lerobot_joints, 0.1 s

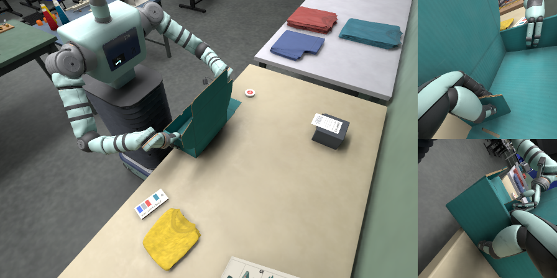R joints 31 31 -14 97 98 -96 -36, 492 -155 802, 20 8 -98, 0 100 8, 4, tips 14 39 103, 19 54 105, 3 56 103. L joints 48 34 -33 87 90 -76 21, 538 73 826, -21 -25 -95, -72 69 -2, 0, tips 10 -35 103, 18 -42 105, 4 -46 104. Torso joints 217. Base. Camera 936 -530 1579, -36 49 -79, 84 55 -4
{"right_j1.pos": 31.2, "right_j2.pos": 30.8, "right_j3.pos": -13.8, "right_j4.pos": 97.5, "right_j5.pos": 97.5, "right_j6.pos": -95.9, "right_j7.pos": -35.7, "right_grip.pos": 5, "right_thumb_x.pos": 13.7, "right_thumb_y.pos": 38.6, "right_thumb_z.pos": 102.7, "right_index_x.pos": 19.3, "right_index_y.pos": 54.3, "right_index_z.pos": 104.5, "right_middle_x.pos": 3.3, "right_middle_y.pos": 55.7, "right_middle_z.pos": 103.2, "left_j1.pos": 48.0, "left_j2.pos": 33.6, "left_j3.pos": -32.9, "left_j4.pos": 87.1, "left_j5.pos": 89.6, "left_j6.pos": -75.7, "left_j7.pos": 20.9, "left_grip.pos": 0, "left_thumb_x.pos": 10.4, "left_thumb_y.pos": -34.6, "left_thumb_z.pos": 103.0, "left_index_x.pos": 17.9, "left_index_y.pos": -42.3, "left_index_z.pos": 105.0, "left_middle_x.pos": 3.8, "left_middle_y.pos": -45.8, "left_middle_z.pos": 103.7, "t1.pos": 216.9, "forward.pos": 0.0, "left.pos": 0.0, "turn_left.pos": 0.0}

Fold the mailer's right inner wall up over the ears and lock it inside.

{"right_j1.pos": 31.6, "right_j2.pos": 30.7, "right_j3.pos": -15.0, "right_j4.pos": 97.9, "right_j5.pos": 95.1, "right_j6.pos": -96.0, "right_j7.pos": -34.2, "right_grip.pos": 0, "right_thumb_x.pos": 17.0, "right_thumb_y.pos": 64.5, "right_thumb_z.pos": 87.4, "right_index_x.pos": 16.8, "right_index_y.pos": 36.7, "right_index_z.pos": 97.4, "right_middle_x.pos": 3.4, "right_middle_y.pos": 51.8, "right_middle_z.pos": 101.7, "left_j1.pos": 48.0, "left_j2.pos": 33.3, "left_j3.pos": -33.0, "left_j4.pos": 86.3, "left_j5.pos": 90.1, "left_j6.pos": -75.8, "left_j7.pos": 20.4, "left_grip.pos": 0, "left_thumb_x.pos": 15.4, "left_thumb_y.pos": -54.1, "left_thumb_z.pos": 93.5, "left_index_x.pos": 16.4, "left_index_y.pos": -28.3, "left_index_z.pos": 98.0, "left_middle_x.pos": 4.0, "left_middle_y.pos": -38.6, "left_middle_z.pos": 100.4, "t1.pos": 216.5, "forward.pos": 0.0, "left.pos": 0.0, "turn_left.pos": 0.0}
